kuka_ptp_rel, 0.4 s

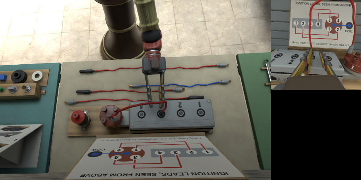R joints -3 40 73 38 24 -50 -17, 867 -37 155, 94 -26 -22, -25 -96 9, 27. Torso joints 444. Camera 1055 -133 882, -34 4 -94, 31 95 -7

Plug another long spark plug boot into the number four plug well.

PTP_REL {A1 3.95, A2 -12.98, A3 0.43, A4 11.52, A5 -2.56, A6 13.42, A7 -10.93}
